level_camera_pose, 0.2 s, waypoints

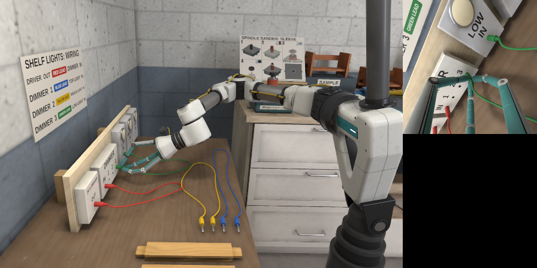R -259 475 930, -88 48 -2, 48 88 1, 7, tips 0 -11 198, 9 7 199, -4 5 199. Base. Camera 529, 1 35 94, 100 -3 0
R435619483412548498548588501007t500500500i500500500m500500500 B500500500

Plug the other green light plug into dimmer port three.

R436618483412547499547588501000t500505498i490492496m511492496 B499500500
